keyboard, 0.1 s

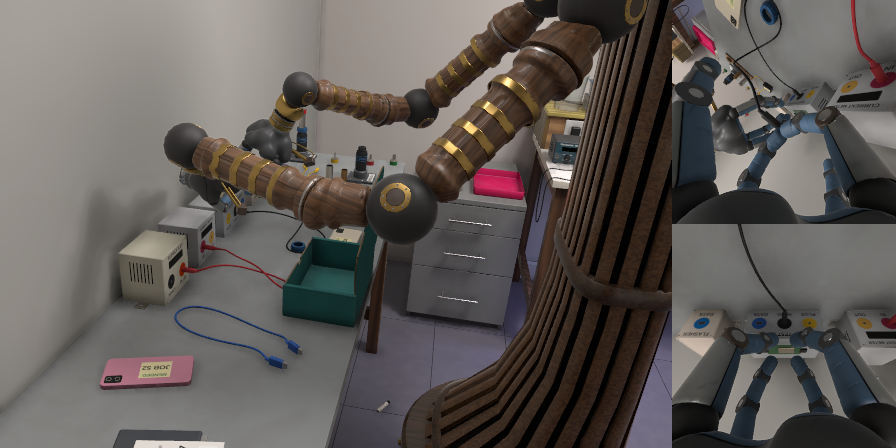R -199 542 1409, -47 88 9, -75 -34 -58, 36, tips 0 -24 179, 25 0 179, -2 31 181, -31 3 181. L -206 490 1250, 15 57 81, -11 82 -56, 0, tips 0 7 163, 116 0 177, 0 -8 163, -116 0 177. Base. Camera 1465, 2 42 91, 100 -5 0

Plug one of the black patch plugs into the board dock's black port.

R> x6 middle 0 -1 0
